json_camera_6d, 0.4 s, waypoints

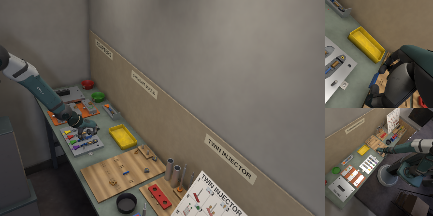R -375 150 1332, -10 82 56, 81 -26 53, 17, tips 17 24 107, 18 68 108, 7 44 65. Base. Camera 1069, 12 -82 -57
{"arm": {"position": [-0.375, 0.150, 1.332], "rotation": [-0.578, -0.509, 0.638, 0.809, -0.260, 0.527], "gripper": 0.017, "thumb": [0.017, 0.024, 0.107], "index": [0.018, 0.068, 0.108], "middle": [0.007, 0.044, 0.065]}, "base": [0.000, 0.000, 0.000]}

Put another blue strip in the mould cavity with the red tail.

{"arm": {"position": [-0.374, 0.151, 1.331], "rotation": [-0.579, -0.509, 0.637, 0.809, -0.260, 0.527], "gripper": 0.002, "thumb": [0.017, 0.027, 0.106], "index": [0.018, 0.063, 0.107], "middle": [0.007, 0.044, 0.065]}, "base": [0.101, 0.000, 0.001]}
